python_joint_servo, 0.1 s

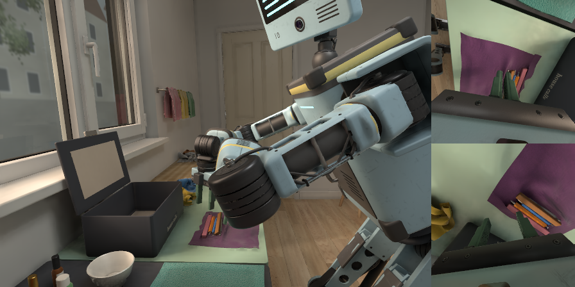R joints 91 23 -78 98 62 -93 21, 497 -73 56, 10 0 -99, -76 65 -8, 56. L joints 91 27 -88 122 52 -94 2, 403 67 56, 24 0 -97, 97 -1 24, 6. Torso joints 409. Base. Camera 332 792 389, 13 -98 -14, -99 -13 -5
right.servo_j([1.589, 0.401, -1.360, 1.709, 1.074, -1.620, 0.375])
right.gripper.move(0.056)
left.servo_j([1.594, 0.469, -1.533, 2.124, 0.910, -1.649, 0.040])
left.gripper.move(0.006)
torso.move(0.409)
base.move(0.000, 0.000, 0.000)

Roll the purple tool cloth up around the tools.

right.servo_j([1.574, 0.364, -1.343, 1.685, 1.055, -1.643, 0.514])
right.gripper.move(0.063)
left.servo_j([1.583, 0.433, -1.548, 2.147, 0.879, -1.680, 0.090])
left.gripper.move(0.008)
